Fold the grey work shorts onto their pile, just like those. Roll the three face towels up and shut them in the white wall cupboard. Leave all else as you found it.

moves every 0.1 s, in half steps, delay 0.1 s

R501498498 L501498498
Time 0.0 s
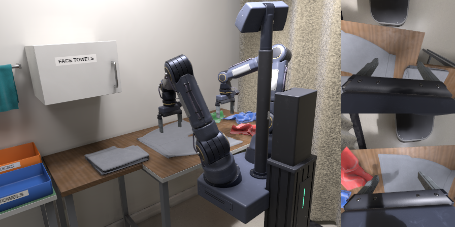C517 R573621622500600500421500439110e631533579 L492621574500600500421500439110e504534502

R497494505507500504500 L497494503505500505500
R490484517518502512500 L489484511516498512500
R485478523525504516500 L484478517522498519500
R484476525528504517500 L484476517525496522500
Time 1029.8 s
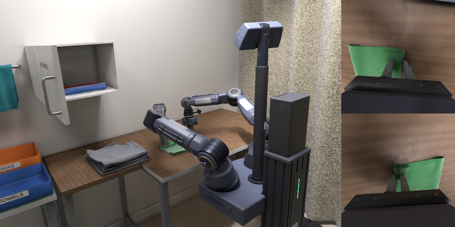C517 R525667660510599487559483421011e593599646 L479667628508599489441513580028e473601556

L501502498498500499500
L499502498498498499497
L499502498498498499500
L501500498498500499497
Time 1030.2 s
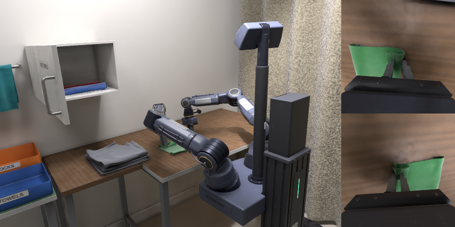C517 R525667660510599487559483421011e593599646 L479668628509599488441515579023e473601557

hold
L499500498498500499497
hold
L501502498500500500497
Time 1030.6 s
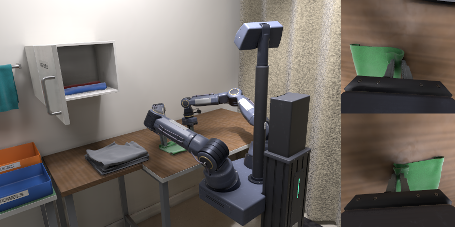C517 R525667660510599487559483421011e593599646 L479667628510599486441517579019e474602558

hold
L499502498501500502497
hold
L499502498500500500497
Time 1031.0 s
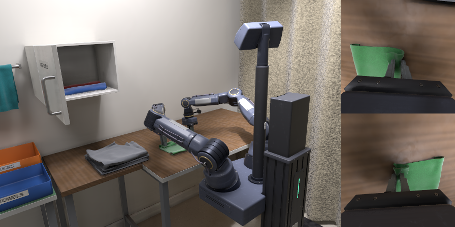C517 R525667660510599487559483421011e593599646 L479667628510599487441517579016e474602558

hold
L501502498500500500497
hold
R500502500502500499500 L501500498501500502497
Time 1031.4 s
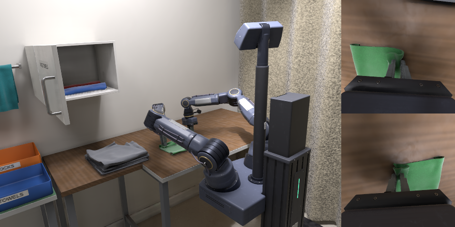C517 R525667660510599487559483421011e593599646 L479667628510599487441517579014e474602558

R500498500510502506500 L500496500510502508500
R499494502520502513500 L497492503520502513497
R497490505526502518500 L497488503526502518500
R496488507526502520500 L495488504526502520497
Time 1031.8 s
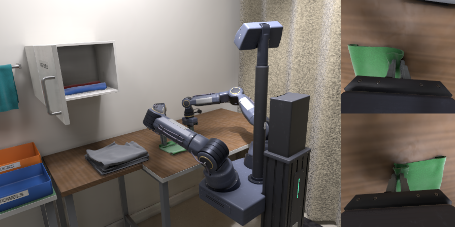C517 R524666661504600495559494419010e598595645 L479666629504600495441506581012e472597552

R496488507526502520497 L495490505526502520500
R498490507526500518500 L495490504526500518500e493478467
R497490505528500517500 L497490503526500518500e493480467
R497490503526500518500 L499490502526500518497
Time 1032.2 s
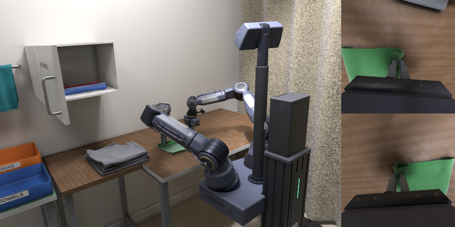C517 R523665662491599514557517420009e605588643 L478664630490599514442483580010e471591545

R499490502526500520500e526476491 L501490502526500518500
R501492502526500520500e526480491 L498492501526500518500
R500492500526500518500 L498492501526500518500
R500492500526500518500 L499492498526500518500
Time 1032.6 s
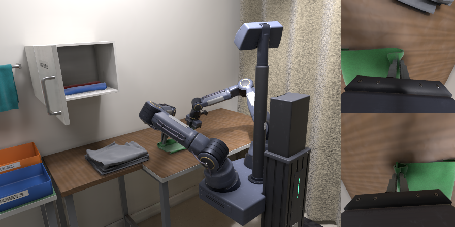C517 R523663663478592532553539425008e610583640 L477663630477592531446461575008e471586539

R500492500526498518500 L501490498526500518500
R502492499526498518500 L501492498526500518500
R503492497528500517500 L503492497526500518500
R503494495528500517500 L503494495526500520500
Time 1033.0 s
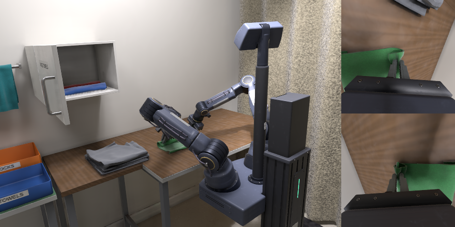C517 R523662663466581547548558434008e612578637 L477662630466581547452442566008e474581535

R505494495526500518500 L504494493526500518500
R506496492526500518500 L506496490526500518500e491508496
R509496489526500518500 L507496488526500518500
R509498487526500518500 L509498487526500518500
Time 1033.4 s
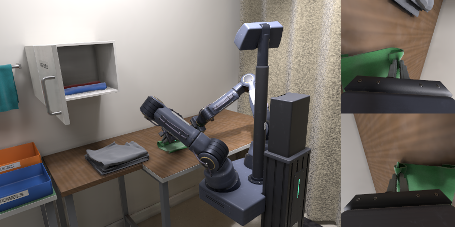C517 R523661662457567561540575446007e612577637 L478661629456567560461425554008e473581534

R511502487518500514500 L511502487518500514500
R510504485 L510504485510500508500
R512508482 L512508482500500500500
R513512480495500497500e503506503 L513512480495500497500
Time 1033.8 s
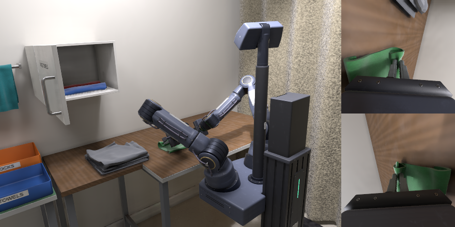C517 R525662659452557567533582454007e612579639 L480661626452556567467417546008e471583535

R515516479490500492500e506500500 L514514482490500492500
R514514482487500491500 L514514482487500491500
R507508488490500492500 L509508487490500494500
L505504495495500497500
